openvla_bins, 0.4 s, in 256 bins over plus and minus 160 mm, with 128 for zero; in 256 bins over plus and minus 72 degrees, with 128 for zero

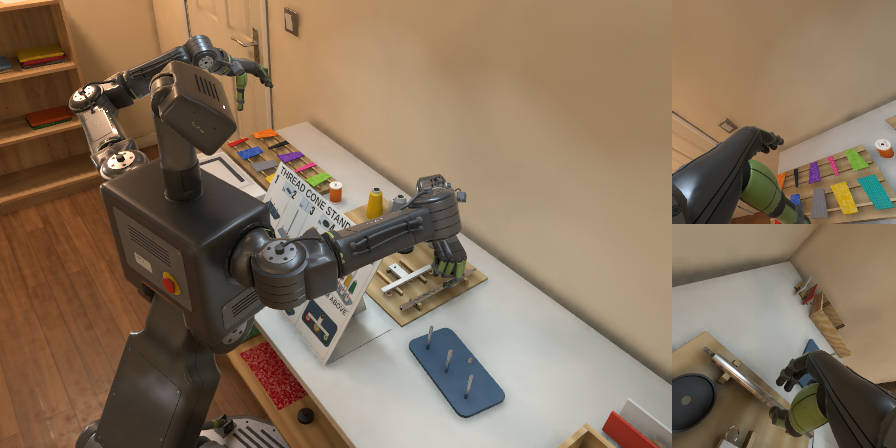R 265 132 1385, -20 85 50, 58 51 -64, 28, tips 15 25 125, 24 68 125, 6 68 125, -10 40 66, -21 39 60. L -228 -362 1565, 15 64 75, -63 65 -43, 96, tips 15 12 123, 21 -106 124, 4 -106 125, -13 -107 122, -28 -104 102. Base. Camera 1008, 2 -79 -61

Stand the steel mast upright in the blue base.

129 144 143 129 128 128 74 128 128 128 128 128 128 128 128 128 128 128 128 128 128 128 128 128 128 128 128 128 255 128 128 128 128 128 128 128 128 128 128 128 128 128 128 128 128 128 128
